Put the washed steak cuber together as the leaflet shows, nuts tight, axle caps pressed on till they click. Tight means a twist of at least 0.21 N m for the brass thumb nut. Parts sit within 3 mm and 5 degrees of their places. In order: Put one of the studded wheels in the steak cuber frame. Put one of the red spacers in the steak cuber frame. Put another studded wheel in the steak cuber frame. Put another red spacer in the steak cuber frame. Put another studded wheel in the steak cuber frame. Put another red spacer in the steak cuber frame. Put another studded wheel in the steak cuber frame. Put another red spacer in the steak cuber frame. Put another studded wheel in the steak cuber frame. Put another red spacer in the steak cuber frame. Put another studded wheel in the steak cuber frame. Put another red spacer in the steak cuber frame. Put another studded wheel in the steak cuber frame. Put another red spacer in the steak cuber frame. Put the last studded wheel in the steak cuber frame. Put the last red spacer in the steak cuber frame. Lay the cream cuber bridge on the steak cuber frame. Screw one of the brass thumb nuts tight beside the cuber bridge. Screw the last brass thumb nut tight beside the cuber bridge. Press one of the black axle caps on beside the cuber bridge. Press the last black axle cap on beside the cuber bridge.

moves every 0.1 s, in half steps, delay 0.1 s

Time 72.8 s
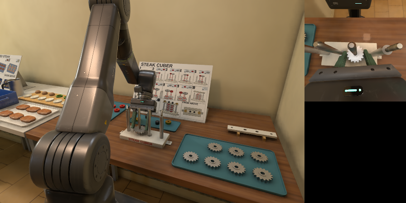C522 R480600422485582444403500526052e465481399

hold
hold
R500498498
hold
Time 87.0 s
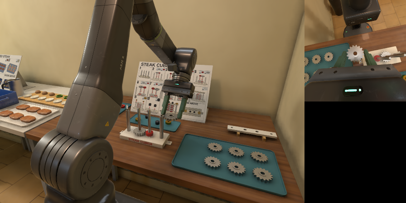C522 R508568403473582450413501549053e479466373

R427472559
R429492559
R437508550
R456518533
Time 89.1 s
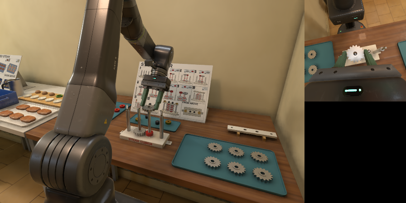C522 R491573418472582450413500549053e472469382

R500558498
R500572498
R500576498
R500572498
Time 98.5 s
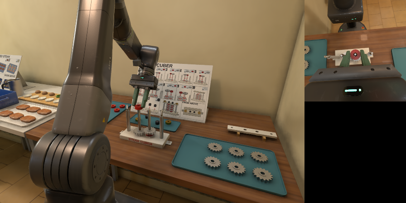C522 R479574422479582446407500537031e465470385

R500568500
R500570500
R498568500
R498552500
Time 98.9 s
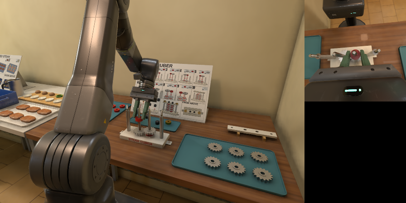C522 R479589422479582446407500537030e466476393

R498534500502500500510
R498516500502502500509
hold
hold
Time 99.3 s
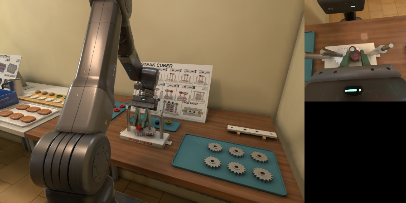C522 R479596422478582446407500538030e467479396

hold
R503498496
hold
hold
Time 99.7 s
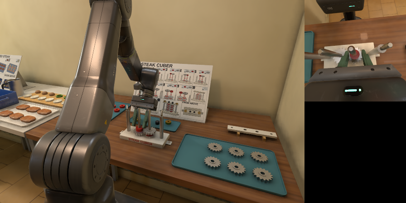C522 R479596422478582447407500538039e467479396

R505482507
R511464518
R523444530
R537432533
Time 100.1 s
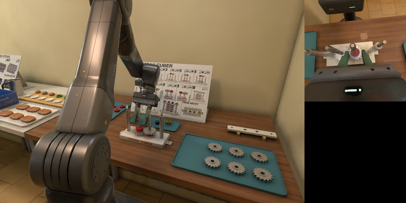C522 R482589426478582447407500538039e468477394

R561448510
R585472480
R598488462
R598492458500498500500
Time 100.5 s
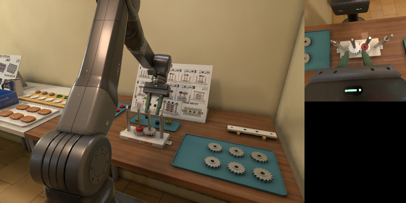C522 R499581424478582447407500538039e475476391

R598496458502492498500
R600500458507484497527
R598508458513466496500
R594516459519448495500
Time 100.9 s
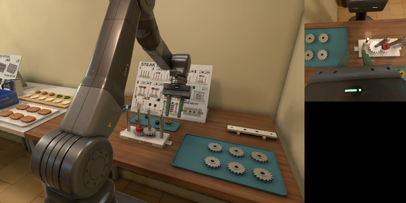C522 R520582415486585449403499525041e484475387

R581522465523436496500
R568524471527432498500
R561524476526432500500
R557524475526432504500
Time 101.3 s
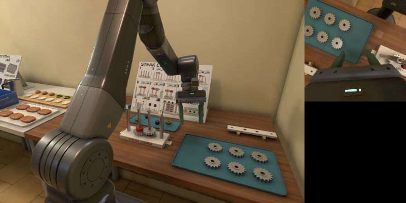C522 R536587409507593464403499477066e486471379

R555524477525432508500
R553524476525432510500
R548526478524434514500
R544528479519434517500
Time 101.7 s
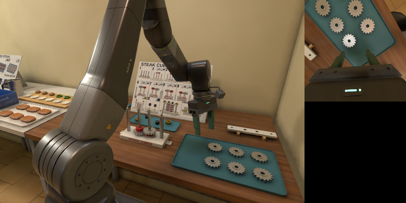C522 R548593404511599487426499433066e491469371

R536532482515438517500
R527534486513446516500
R518526491508460512500
R509518493505474507500
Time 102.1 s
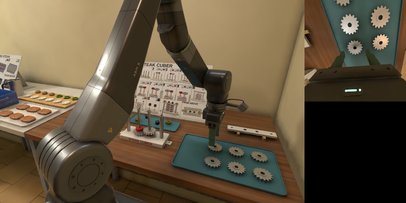C522 R555600401502600499458500409066e500472370

R501508496503488505500
hold
hold
hold
hold
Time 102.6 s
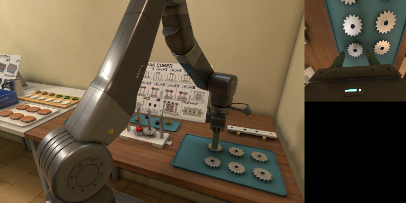C522 R555601400500600501462500407066e502473370

hold
R496498499
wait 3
R498510500
R500522500498498500500
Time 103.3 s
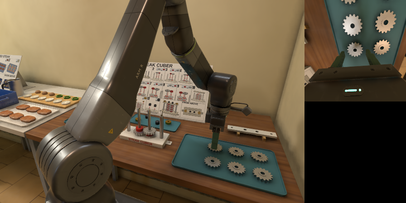C522 R555602400500600500462500407066e502473371

R500526500
R498522500
R496512497
hold
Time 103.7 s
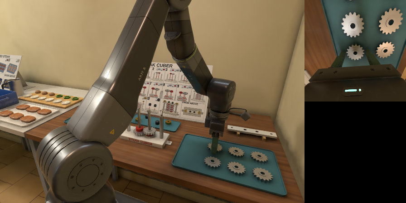C522 R555606400500600499463499407066e504476373

hold
R500498500500500498477
hold
hold
hold
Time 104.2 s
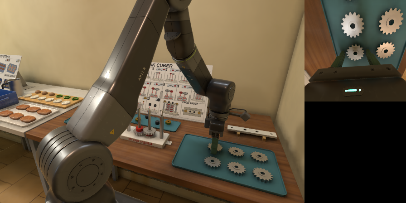C522 R555606401500600500463500407066e504475373

hold
hold
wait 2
R496480497
R494458499
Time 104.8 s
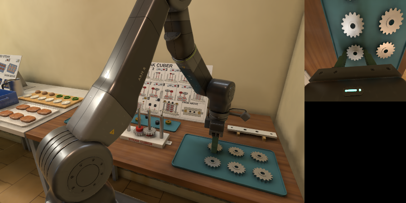C522 R555605400500600499463500407052e503475372

R479434505
R460420511
R438420516
R424432520
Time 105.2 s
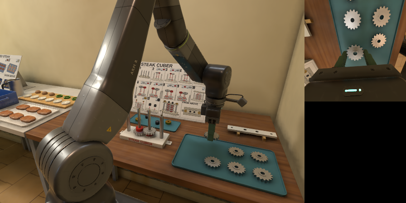C522 R547590403501600500463500407052e492466366

R417438525
R415438524
R415440522
R413442522
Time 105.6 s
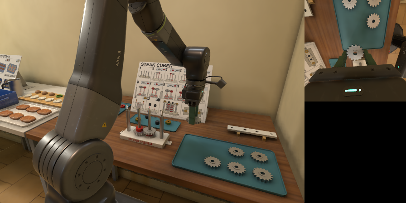C522 R529576408501600500463500407052e477459358

R411448526
R406456527
R404468528
R400478528
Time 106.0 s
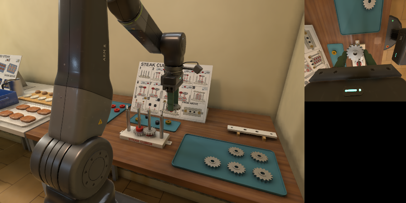C522 R509567414501600500463500407052e466455351

R398490529
R400498530
R406508527
R417514523
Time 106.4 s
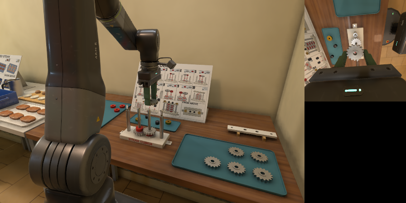C522 R488566420501600499463500407052e460455350

R443518515
R470518509
R489512504
R496504501
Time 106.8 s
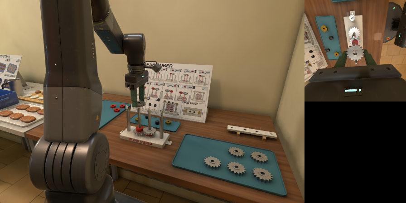C522 R480570423501600499463500407052e458455352

hold
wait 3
R502500498
hold
R502500498
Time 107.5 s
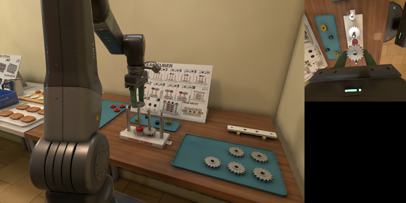C522 R480570423500600500463500407052e458455353

hold
hold
hold
R498508498502502502500
R498518500
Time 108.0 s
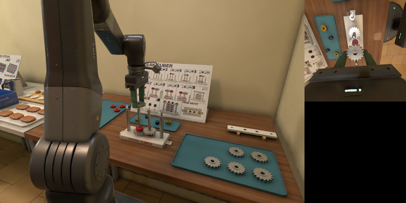C522 R480571423500600500463500407052e458455353

R500526500
R500534498
R500548498
R500560500
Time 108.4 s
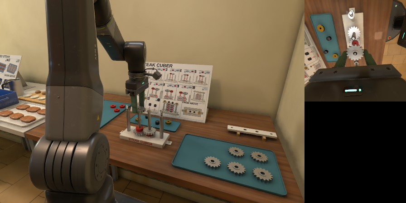C522 R480579423499600500462500407052e459457359

R500568498
R500564498
R500550498
R500532498500500500511
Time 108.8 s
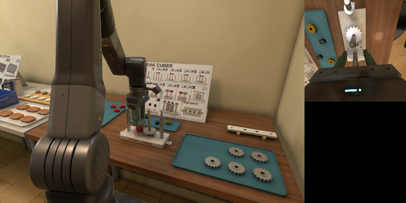C522 R480592423499600500462500407052e459461369

R498514498
hold
hold
hold
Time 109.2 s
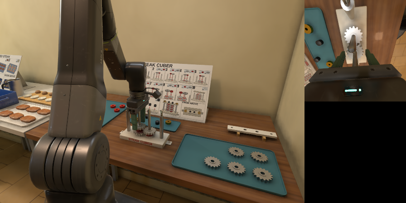C522 R479594423499600500462500407063e459462371

hold
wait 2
R498480500
R489464504
R455466517
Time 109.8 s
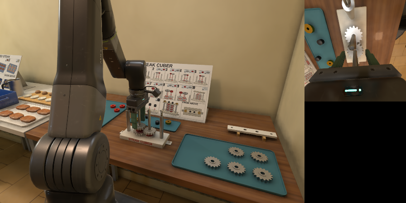C522 R479590424499600500462500407063e459460368

R420478531
R404488543
R406494551500500500483
R426502569
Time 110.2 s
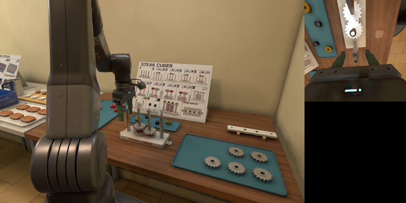C522 R460587433500600500462500407063e451461370

R447508586
R463512599
R473512603
R475512603
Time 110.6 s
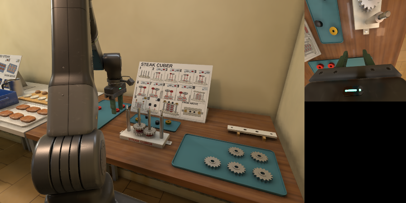C522 R451589453500600499462499407046e446470384

R475512603
R475514603
R477516602
R478524592
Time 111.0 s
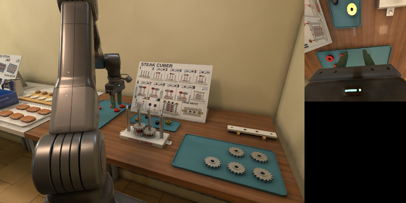C522 R445593477500600499462499407046e442483400

R483532578
R489534551
R494526525
R499512508
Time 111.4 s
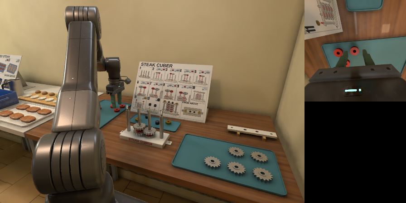C522 R442600489500600499462499407046e440494409

hold
R502498498
hold
R500500498
R498510498
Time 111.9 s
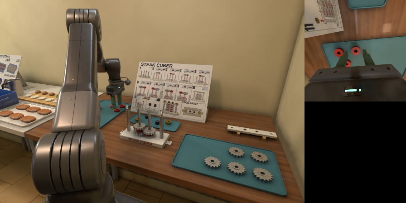C522 R442600489500600500462500407046e440494410

R496522497
R498526498
R500522498
R503512496
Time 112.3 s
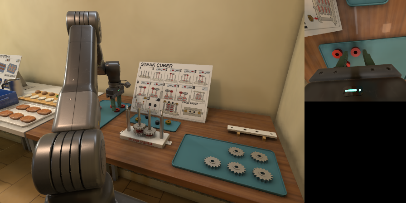C522 R441605489500600500462500407046e440497411

hold
R500496498
R500496500502500500474
R500498498
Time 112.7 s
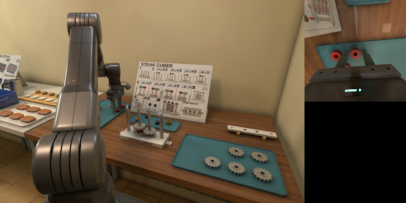C522 R441606489500600500462500407046e440497412

hold
hold
hold
hold
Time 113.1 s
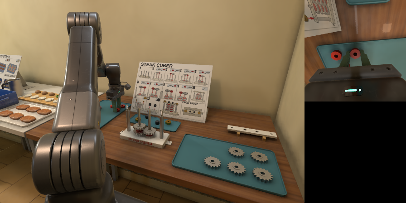C522 R441606489500600500462500407031e440496411

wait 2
R502478498
R505456495
R516434474
R530426452
R546432433
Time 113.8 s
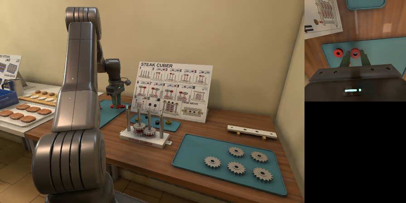C522 R444596486500600501462501407031e442487404

R556448422
R559456417
R559458415
R559456415
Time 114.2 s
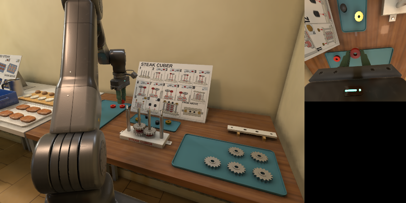C522 R455585469499600501462501407031e449473390

R559456415
R559456415
R559458415
R561458415
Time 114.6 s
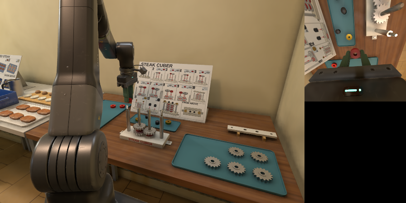C522 R468576451499600501462501407031e455463373

R561458415
R559462413
R559470413
R559484417
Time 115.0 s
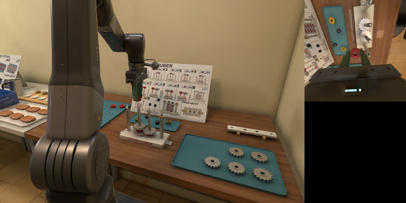C522 R481568432499600501462501407031e459456357

R553500426
R535514449
R518520475
R508514491
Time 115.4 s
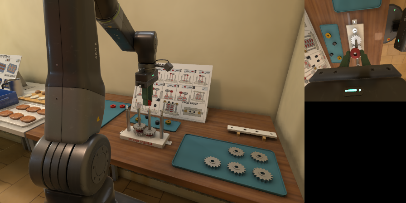C522 R490568419499600501462500407031e461455351

hold
hold
R498500498
R498502498
R500510498
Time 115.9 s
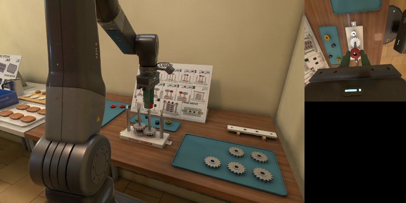C522 R491570418500600500462500407031e461455351

R500518498498498498500
R500526500
R500534500500500500500
R500550498
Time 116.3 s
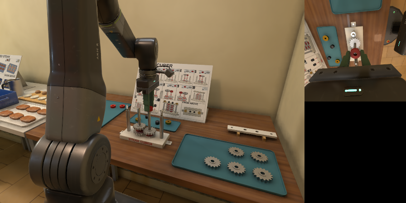C522 R491574418501600500463500407031e462456355

R500562498
R500568498
R500566498
R500550498
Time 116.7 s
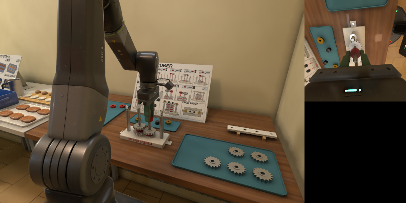C522 R491588418500600500463500407031e464460366

R500532498500500500515
R498514498
hold
hold
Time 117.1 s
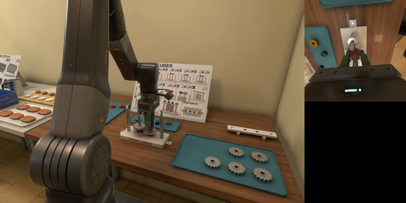C522 R491594418500600499463499407034e465462370

hold
hold
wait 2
R504482499
R513464494
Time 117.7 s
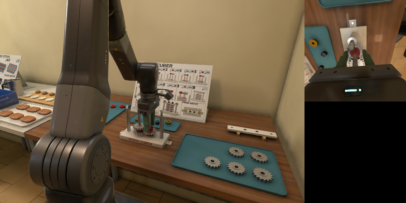C522 R491593418500600499463499407046e465461369

R544464479
R577476466
R596488461
R599496456500500498520
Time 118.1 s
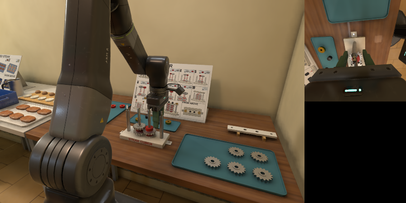C522 R506587412500600500463500407046e470459363

R594504447500500498500
R588510438
R583516431
R577520428
